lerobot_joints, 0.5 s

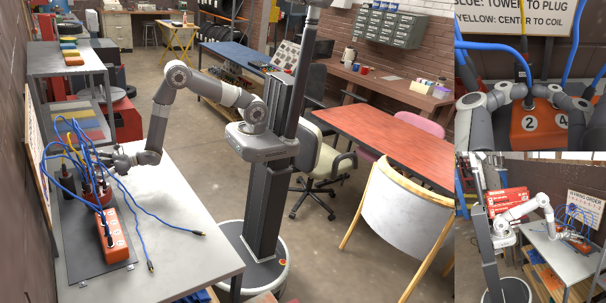R joints 9 59 1 109 15 -84 116, 798 -74 105, 99 -1 -13, -1 -100 -1, 5, tips 0 -16 157, 30 126 156, 0 12 160, -30 126 156. Torso joints 845. Base. Camera 764 1181 904, -39 -77 -50, -91 41 7
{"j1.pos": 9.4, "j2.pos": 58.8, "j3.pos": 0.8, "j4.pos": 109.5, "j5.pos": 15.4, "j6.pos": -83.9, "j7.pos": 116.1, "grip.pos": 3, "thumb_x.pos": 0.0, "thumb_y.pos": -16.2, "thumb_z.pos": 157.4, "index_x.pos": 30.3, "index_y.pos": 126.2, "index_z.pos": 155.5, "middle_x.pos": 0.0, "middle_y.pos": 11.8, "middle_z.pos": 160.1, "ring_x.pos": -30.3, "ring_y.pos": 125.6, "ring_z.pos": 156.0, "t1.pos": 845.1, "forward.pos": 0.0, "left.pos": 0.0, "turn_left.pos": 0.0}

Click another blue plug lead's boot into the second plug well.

{"j1.pos": 8.8, "j2.pos": 59.8, "j3.pos": 0.1, "j4.pos": 109.0, "j5.pos": 15.7, "j6.pos": -84.0, "j7.pos": 116.7, "grip.pos": 0, "thumb_x.pos": 0.0, "thumb_y.pos": -2.1, "thumb_z.pos": 148.9, "index_x.pos": 30.3, "index_y.pos": 126.3, "index_z.pos": 155.5, "middle_x.pos": 0.0, "middle_y.pos": -13.1, "middle_z.pos": 143.8, "ring_x.pos": -30.3, "ring_y.pos": 125.8, "ring_z.pos": 155.8, "t1.pos": 844.2, "forward.pos": 0.0, "left.pos": 0.0, "turn_left.pos": 0.0}
